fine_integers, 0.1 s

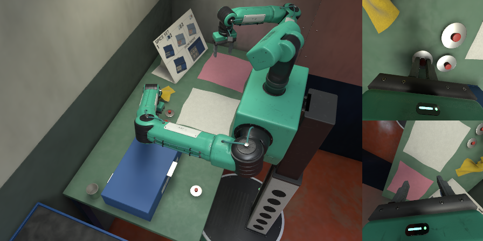R 343 -404 1180, -1 0 -100, 76 65 -1, 73. L 612 -96 879, -1 0 -100, -100 -1 1, 16. Base. Camera 84 794 2135, 24 -57 -78, -93 -37 -1
34267,-40374,118027,-13171,-28377,13,7251,61161,-9647,87905,22257,-22126,-69,1620,0,0,0

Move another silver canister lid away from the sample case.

34237,-40353,118041,-13174,-28382,29,7251,61171,-9631,87586,22263,-22136,-52,1032,-7,-6,-2
